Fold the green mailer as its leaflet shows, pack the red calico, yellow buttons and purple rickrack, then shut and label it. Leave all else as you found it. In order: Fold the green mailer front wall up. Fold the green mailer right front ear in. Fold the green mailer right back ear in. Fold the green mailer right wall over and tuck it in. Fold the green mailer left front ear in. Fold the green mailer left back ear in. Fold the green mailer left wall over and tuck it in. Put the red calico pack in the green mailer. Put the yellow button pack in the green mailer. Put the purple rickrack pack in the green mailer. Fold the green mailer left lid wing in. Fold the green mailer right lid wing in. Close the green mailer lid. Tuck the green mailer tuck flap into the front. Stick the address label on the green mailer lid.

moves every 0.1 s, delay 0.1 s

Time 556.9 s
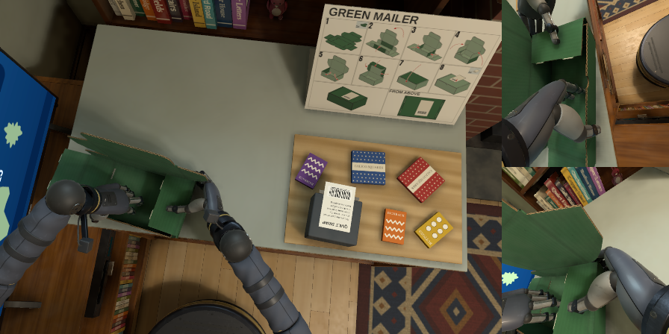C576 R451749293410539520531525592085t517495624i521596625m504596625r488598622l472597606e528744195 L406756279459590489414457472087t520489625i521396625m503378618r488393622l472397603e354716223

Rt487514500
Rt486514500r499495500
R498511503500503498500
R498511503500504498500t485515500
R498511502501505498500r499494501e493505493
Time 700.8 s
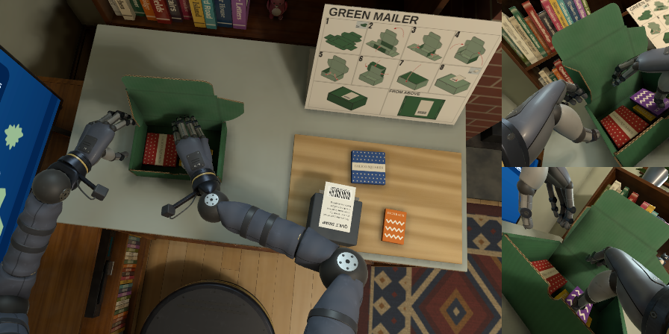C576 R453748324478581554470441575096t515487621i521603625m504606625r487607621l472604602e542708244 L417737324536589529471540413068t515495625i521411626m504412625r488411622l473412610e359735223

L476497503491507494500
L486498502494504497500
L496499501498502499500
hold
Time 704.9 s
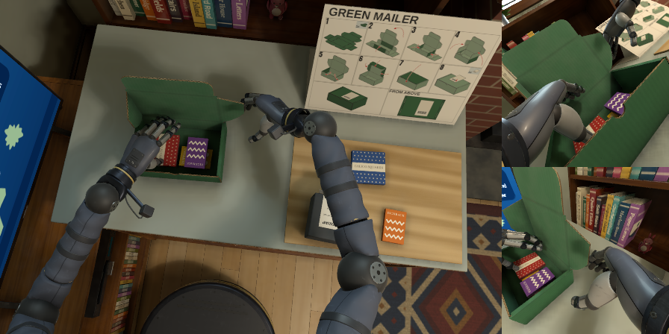C576 R493739334444582485464492593067t515506625i521588626m504588625r487589621l473590609e550702243 L441750324532580550457560433096t516510623i521394624m504394625r488393622l473398604e373744219

Lt499502499
hold
Lt500503499
R500502502
R501502503
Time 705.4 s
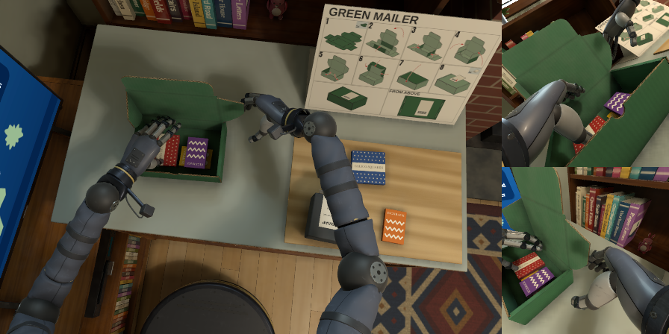C576 R493739334444582485464492593067t515506625i521588626m504588625r487589621l473590609e550702243 L441750324532581550456559432096t515511623i521394624m504394625r488393622l473398603e373744220

Lt500503499
R500501502 Lt500503498
hold
hold
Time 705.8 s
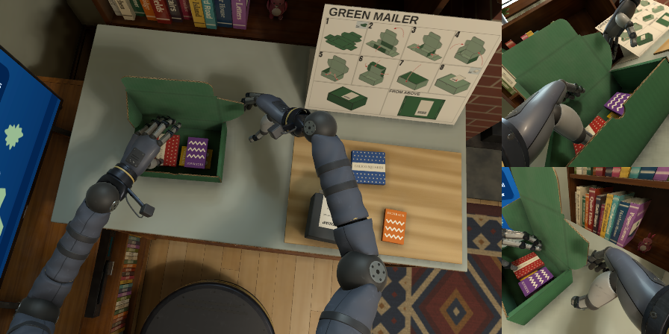C576 R493739335444582485464492593067t515506625i521588626m504588625r487589621l473590609e550702244 L441750325532581550456559432096t515511623i521394624m504394625r488393622l473398603e373744220

Lt501501500
Lt501499501
Lt500497501
Lt500496501
Lt500496501
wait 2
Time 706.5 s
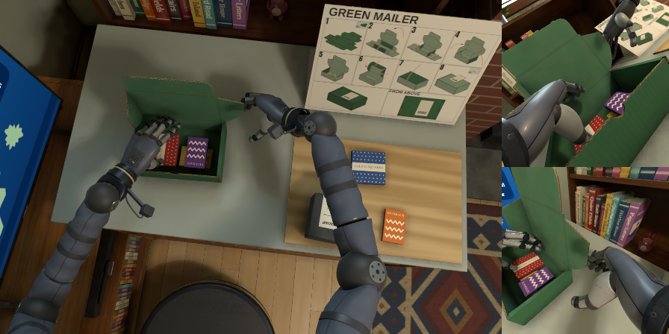C576 R493739335444582485464492593067t515506625i521588626m504588625r487589621l473590609e550702244 L441751324532581550456559432096t515510623i521394624m504394625r488393622l473397603e373744220

hold
hold
Lt501500500
hold
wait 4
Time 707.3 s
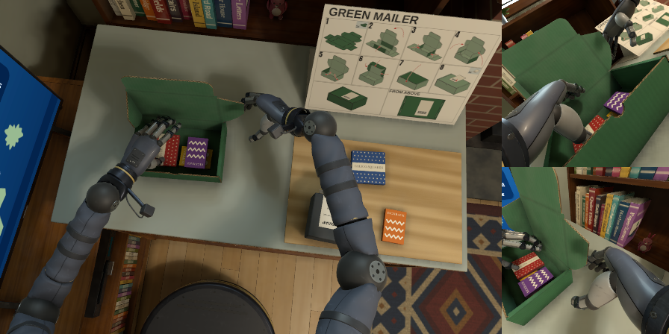C576 R493739335444582485464492593067t515506625i521588626m504588625r487589621l473590609e550702244 L441751325532580550456559432096t516505624i521394624m504394625r488393622l472397603e373744219

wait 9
Lt501502500
hold
hold
hold
hold
Lt501503499
hold
hold
hold
hold
R496502495500501500500
R493502490501502500500
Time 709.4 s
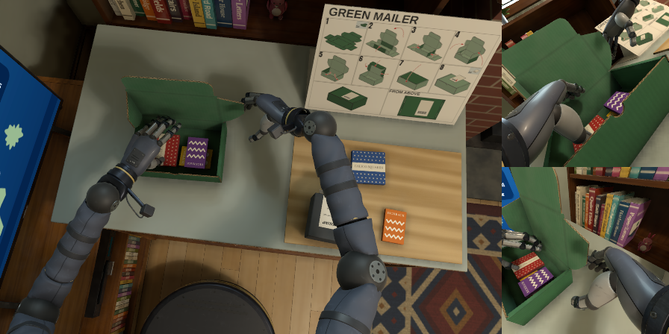C576 R493739335444582486464492593067t515506625i521588626m504588625r487589621l473590609e550702244 L441751325532580550456560432096t516505624i521394624m504394625r488393622l472397603e373744219

R494503486503503499500
R497503485505505498500
R498503485507506497500e524499484
R497503486508506496500
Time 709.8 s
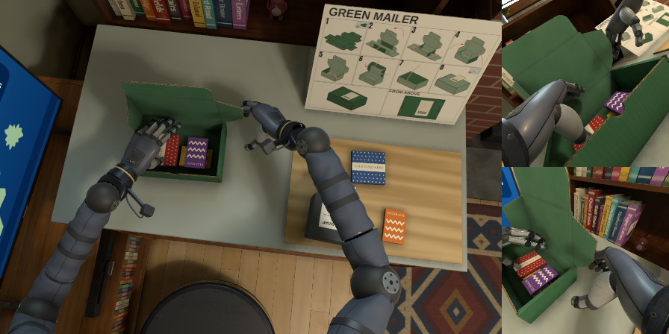C576 R491740329445584494470487594068t515506625i521590625m504588625r487589621l473590609e557704238 L441751325532580550456560432096t516505624i521394624m504394625r488393622l472397603e373744219

R495502486508506495500i501497500
R493501485507505495500i501495500
R491500486507505495500i501494500
R488498487508504495500i501494500 Lr498499499
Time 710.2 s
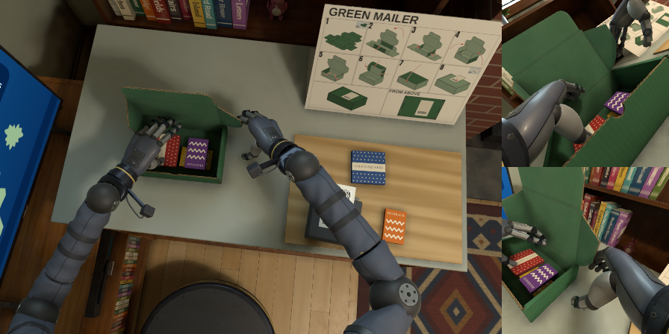C576 R490741324451587507476479595069t515506625i520591625m504588625r487589621l473590609e565703232 L441751324532580550456560433096t516506623i521394624m504394625r489394622l472397603e373744219

R486497488508504495500i502494500
R486496489508505495500 Lr497498499
R485495492508506495500
R484494495507506494500 Lr498497500
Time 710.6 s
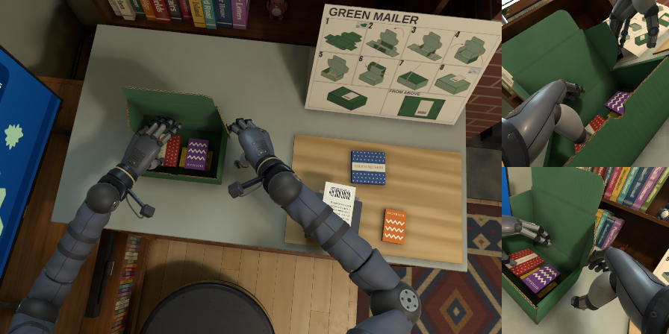C576 R485740319460589522482469593067t515506625i521587625m504588625r487589621l473590609e566706229 L441751324532580550456560433096t516506623i521394624m504394625r488395622l472397603e373744219

R483494497507506494500
R483495498507506494500i502499501 Lr498497499
R482496500507506494500 Lr498497499
R481495503508506495500i502501501 Lr499497499
